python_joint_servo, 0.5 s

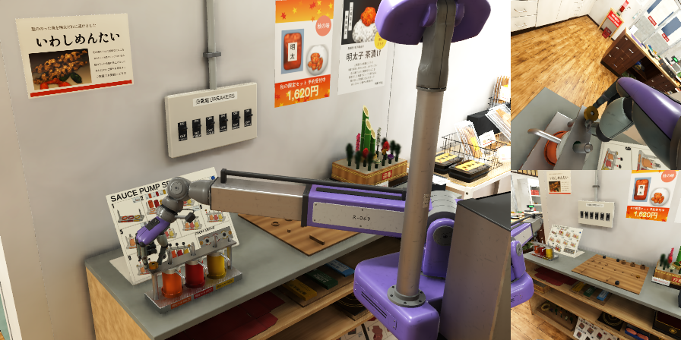R joints -54 92 241 28 -67 -52, 436 691 146, 0 -1 -100, -19 98 -1, 9, tips 15 28 122, 16 68 123, 6 36 86, -9 31 78, -18 32 70. Torso joints 630. Base. Camera -859 899 925, 86 -35 -36, -38 -92 0
arm.servo_j([-0.945, 1.597, 0.241, 0.496, -1.175, -0.912])
arm.gripper.move(0.009)
arm.move_thumb(0.015, 0.028, 0.122)
arm.move_index(0.016, 0.068, 0.123)
arm.move_middle(0.006, 0.036, 0.086)
arm.move_ring(-0.009, 0.031, 0.078)
arm.move_little(-0.018, 0.032, 0.070)
torso.move(0.630)
base.move(0.000, 0.000, 0.000)

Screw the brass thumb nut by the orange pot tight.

arm.servo_j([-1.086, 1.597, 0.200, -0.224, -0.990, 0.382])
arm.gripper.move(0.000)
arm.move_thumb(0.018, 0.052, 0.113)
arm.move_index(0.019, 0.045, 0.117)
arm.move_middle(0.007, 0.033, 0.078)
arm.move_ring(-0.009, 0.030, 0.071)
arm.move_little(-0.016, 0.030, 0.062)
